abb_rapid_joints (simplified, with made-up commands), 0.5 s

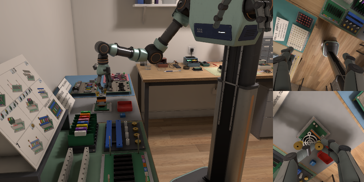R joints 23 22 82 21 -106 152, 525 -384 112, 0 0 -100, -91 -42 0, 15, tips 0 -18 145, 12 15 147, -12 15 147. L joints -2 146 113 -36 69 -77, 411 362 495, 0 0 -100, 0 -100 0, 126, tips 0 75 145, 12 -74 147, -12 -74 147. Torso joints 806. Base. Camera 948 782 526, -45 -83 -33, -88 48 0
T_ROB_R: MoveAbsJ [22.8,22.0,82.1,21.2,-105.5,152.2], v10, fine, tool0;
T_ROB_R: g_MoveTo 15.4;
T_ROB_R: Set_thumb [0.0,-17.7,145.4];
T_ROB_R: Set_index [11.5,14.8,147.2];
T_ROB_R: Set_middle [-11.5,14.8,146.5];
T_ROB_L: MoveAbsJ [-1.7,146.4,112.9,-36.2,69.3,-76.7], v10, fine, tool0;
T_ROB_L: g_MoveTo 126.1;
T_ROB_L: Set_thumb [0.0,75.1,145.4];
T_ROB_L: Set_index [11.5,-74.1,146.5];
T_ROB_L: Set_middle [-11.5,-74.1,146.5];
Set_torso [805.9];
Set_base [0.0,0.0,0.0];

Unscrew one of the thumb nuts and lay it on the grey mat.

T_ROB_R: MoveAbsJ [22.1,22.0,83.1,21.2,-105.5,89.4], v10, fine, tool0;
T_ROB_R: g_MoveTo 0.3;
T_ROB_R: Set_thumb [0.0,-3.8,141.0];
T_ROB_R: Set_index [11.5,6.8,143.3];
T_ROB_R: Set_middle [-11.5,8.4,143.8];
T_ROB_L: MoveAbsJ [-1.7,146.5,113.0,-36.1,69.3,-76.7], v10, fine, tool0;
Set_base [-0.1,-0.1,0.0];
